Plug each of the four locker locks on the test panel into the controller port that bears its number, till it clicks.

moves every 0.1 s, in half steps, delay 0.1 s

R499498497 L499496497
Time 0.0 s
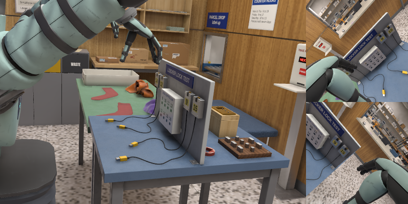C516 R489530456500600500594500535080t513490603i518589604m503590605e484487375 L450520535500600500406500465081t513510603i518411604m503411605e374513561

B500503500
B500512499
B499523497
B499534496
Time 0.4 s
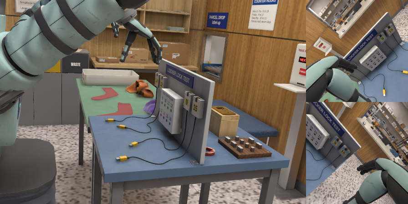C516 R489530457500600500594500535080t513490603i518589604m503590605e483487377 L450519536500600500406500466081t513510603i518411604m503411605e373513563

B499544495
B499552494
B499558494
B499562493
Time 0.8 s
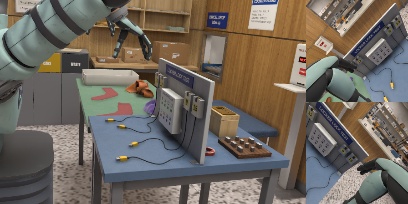C516 R481530477500600500594500533080t513490603i518589604m503590605e475487393 L444520556500600500406500467081t513510603i518411604m503411605e368513580

B498563493
B498563493
B499561493
R498496495 B499557493
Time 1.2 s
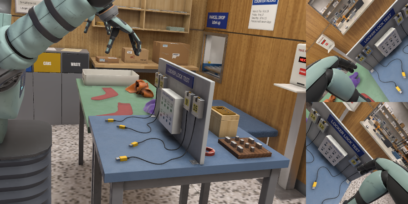C516 R471530501500600500595500531080t513490603i518589604m503590605e465487417 L436520581500600499405500469081t513510603i518411604m503411605e361513607

B499551494
B499542496
B499533497
B499522497
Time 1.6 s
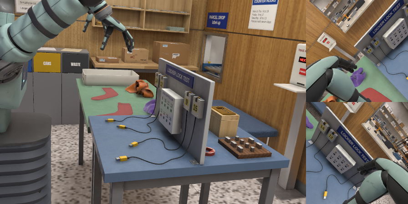C516 R465530521500600499596500529080t513490603i518589604m503590605e456487436 L431520601500600499404500471081t513510603i518411604m503411605e357513629

B500510498
L501494487
hold
hold
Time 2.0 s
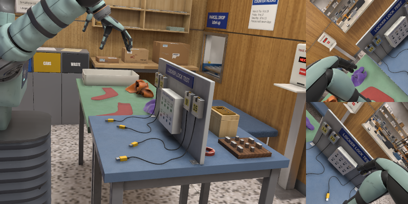C516 R464530523500600500596500529080t513490603i518589604m503590605e454487441 L430520603500600500404500471081t513510603i518411604m503411605e356513635

hold
hold
hold
hold
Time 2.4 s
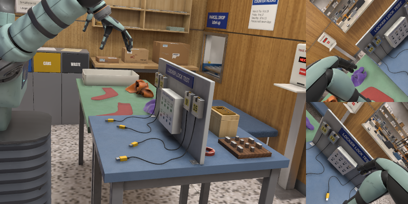C516 R464530523500600500596500529080t513490603i518589604m503590605e454487442 L430520604500600499404500471081t513510603i518411604m503411605e355513634

hold
hold
Lm500502500
Li498500500m500517498
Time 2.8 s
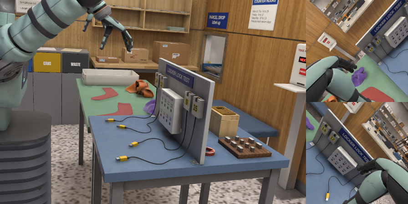C516 R464530523500600500596500529080t513490603i518589604m503590605e454487442 L430520603500600500404500471081t513510603i518411604m503411605e355513634

Li496500500m500540486
Li495500500m501548466
Lm502536461
Lm502516470
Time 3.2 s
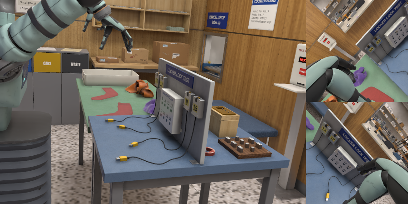C516 R464530523500600500596500529080t513490603i518589604m503590605e454487442 L430520604500600499404500471065t513510603i514411604m504455585e355513634

Lm501504486
Lm500501495
hold
Rm500498500
Ri498500500m500483498
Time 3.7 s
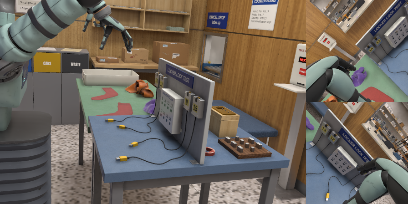C516 R464530523500600500596500529080t513490603i518589604m503590605e454487442 L430520604500600499404500471060t513511603i513413604m505464563e355513634

Ri496500500m500460486
Ri495500500m501452466
Rm502464461
Rm502484470
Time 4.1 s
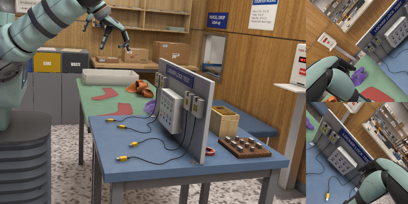C516 R464530523500600500596500529064t513490603i514589604m504545585e454487442 L430520604500600499404500471060t513511603i513413604m505464563e355513634

hold
Rm500499495
Rt500501500i500499500 Lt500499500i500501500
R500502496500502500500t500506501i500493501 L500506494502496501500t500494501i500507501
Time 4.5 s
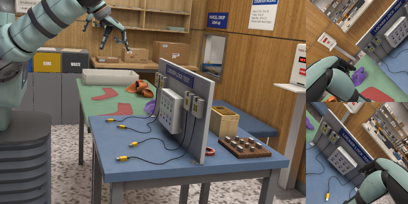C516 R464530523500600500596500529060t513490603i513587604m505537563e454487442 L430520604500600499404500471060t513510603i513413604m505464563e355513634

R501510492498508499500t500512501i500488501 L506520492504488502500t500488501i500512501
R504526484494514498500t500515501i500490500 L512544486507478503500t500485501i500510500
R507542477490522498500t500513500 L520568478513468505500t500487500
R512556470487532499500t500512500i500494499 L526580474514460508500t500488500i500506499
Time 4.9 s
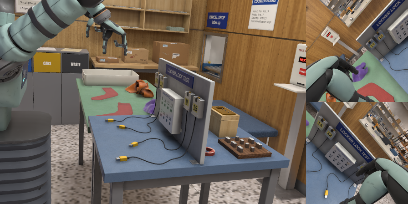C516 R465534521501600497598500521040t513502605i513574606m505536563e454487443 L432528602498600504409499459041t513498605i513426606m505464563e359514635

R515570463486538498500t500506500i500498500 L528582473514456508500t500494500i500502500
R517578459483542499500t500505500i500496500 L529584471514456508500t500495500i500504500
R517578457483546499500i500496500 L527584470513458510500i500504500e590480474
R518578456482546501500 L527586472511456511500e589466461
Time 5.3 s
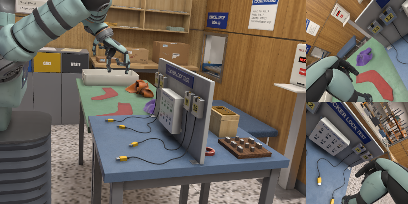C516 R468551513498599485600501491030t513510604i513570606m505536563e456489448 L439547596488598513427500432030t513490604i513430606m505464563e378514633

R518578456483544504500i500499500 L527586472510454513500i500501500e594464450
R518580456483544504500t501514498i501487498m500500498 L528586475509456515500t501486498i501513498m500500498e597468438
R520580456484546507500t499500500i500499500m501500500 L528586475507456514500t500499500i500502500m500500499e592476434
R519580458485546509500t500498500 L527586476507456514500i500499500m501500500e590488427
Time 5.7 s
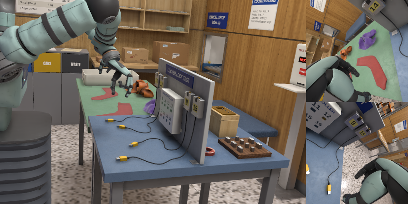C516 R473569503488596474590500457020t513517604i513562605m505537562e461496455 L445567591473595514454500411020t513483604i513438605m505464562e398506622

R517582457485544509500m500500501 L524588478505456515500t499506501m500500501e588504422
R517582457487542510500t500497500 L524588478502458516500e579514422
R519582458487544510500 L526588478502458516500t500502500e576522414
R519584460489542511500 L525588480501460513500e569542422
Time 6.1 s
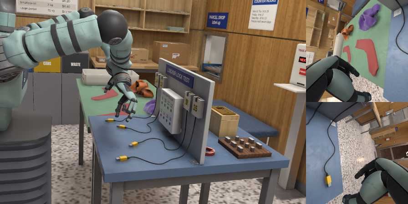C516 R477588494470591471570500428027t513512604i513566606m505536562e467509458 L451587586457590506487500401026t513487605i513433605m505464562e418506605

R516582461491540511500 L523584481500464511500
R513574469494532510500 L518576483500470511500
R510562476497524507500 L511564489499476508500
R504542484498516504500 L507546494498484504500
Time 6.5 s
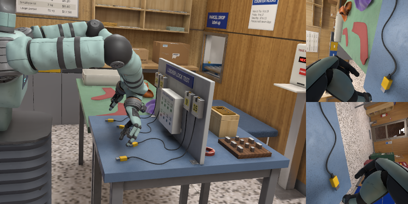C516 R480606486455586476547500412026t513512604i513566606m505536562e470525459 L456606582448585494513501401027t513488604i513433605m505464562e430518591

R499524491499510502500 L502528496499490502500
R497512497 L498512499
R498502499500500500500
hold
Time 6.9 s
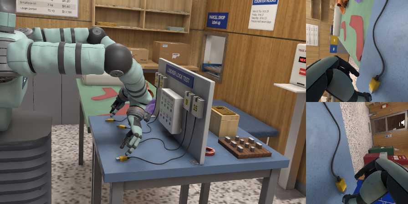C516 R481612485452585478541500409026t513512604i513566606m505536562e471531458 L457612581447584490520500402027t513488604i513433605m505464562e433526588

L498496499
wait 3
R496494498 L496494500
hold
hold
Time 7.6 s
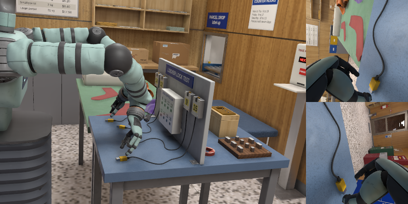C516 R481612485452585478541500409026t513512604i513566606m505536562e471531458 L457611581448585490519500402027t513488604i513433605m505464562e433525588

hold
L498510499t500496500i500504500
L499524497t500495500i500505500
L499528497t500495500i500505500
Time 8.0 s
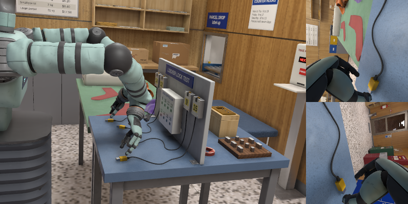C516 R481611485452585478541500409026t513512604i513566606m505536562e471531458 L456613581448585490519500402025t513487604i513435606m505464562e433526588

L496526498t500495500i500505500
L496520498t500496500i500505500
L498510499t500496500i500506500
Lt500496500i500506500
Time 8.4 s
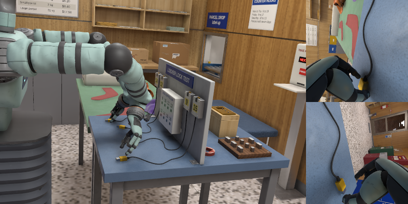C516 R481611485452585478541500409026t513512604i513566606m505536562e471531458 L456619581448585490519500402017t513481605i513441606m505464562e434531587

L498498499t500496500i500506500
Lt500495500i500506500
Lt500495500i500507500
Lt500495500i501507500
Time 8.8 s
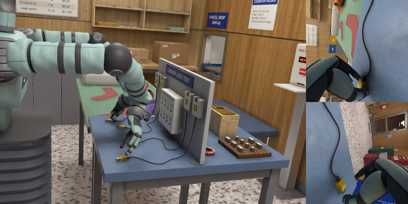C516 R480611485452585478541500409026t513512604i513566606m505536562e471531458 L457619581448585490519500402010t512477605i513446606m505464562e434532587

Lt500495500i501508499
Lt500495500i501509499
L496498498498500499500t500496499i501508498
L496488498498504499500t501489496i502515495m500500498
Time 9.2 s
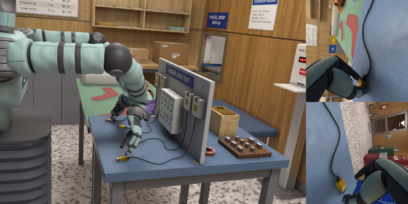C516 R480611485452585478541500409026t513512604i513566606m505536562e471531458 L457619581448585490519500402005t512474605i513449607m505464562e434532587

L499474497500510500500t502482493i504521491m500500497
L503454493500522500500t502485495i503514494
L507440488500534500500t501490497i501508497m500500497e494458500
R496496498 L511434483500546500500m500500497e494460500
